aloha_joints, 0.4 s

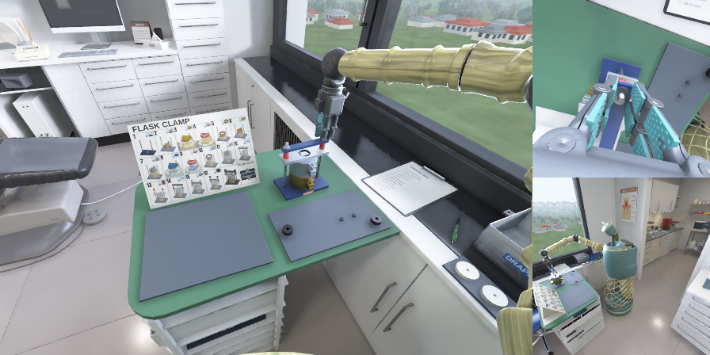R joints 118 38 57 80 -66 -80 -72, 873 -284 222, 0 0 -100, -96 -27 0, 21. Torso joints 543. Base. Head -5 40. Camera 135 -9 656, 76 -7 -64, -9 -100 0
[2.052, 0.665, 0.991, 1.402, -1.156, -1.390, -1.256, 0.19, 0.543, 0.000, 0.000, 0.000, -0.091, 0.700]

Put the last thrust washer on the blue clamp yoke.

[2.049, 0.666, 0.987, 1.406, -1.158, -1.380, -1.255, 0.15, 0.544, 0.000, 0.000, 0.000, -0.093, 0.700]
